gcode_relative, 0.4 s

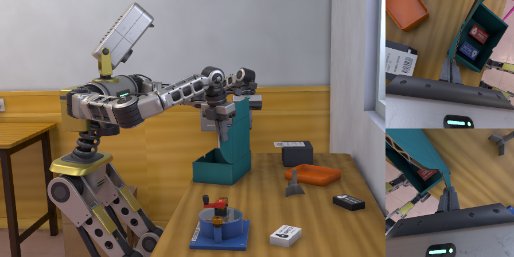R 547 -181 176, 9 18 -98, 88 -48 0, 2. L 573 109 157, 13 -49 -86, -96 -28 1, 2. Base. Camera 967 -1810 543, -30 93 -20, 95 30 -4

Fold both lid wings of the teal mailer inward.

T1 G91 G1 X-13.9 Y12.9 Z1.0 A-0.3 B0.0 C-24.3 S0.1
T2 G91 G1 X-21.0 Y-12.3 Z0.1 A0.2 B-0.1 C24.0 S0.1
